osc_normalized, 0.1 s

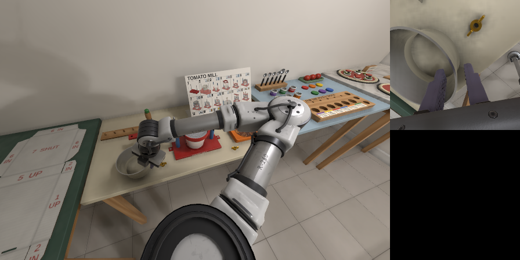R 523 213 79, 10 30 -95, -31 -90 -32, 27. Camera 251 4 567, 70 4 -71, 5 -100 0

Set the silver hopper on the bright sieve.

[0.003, 0.009, -0.034, 0.000, 0.000, 0.000, 0.51]
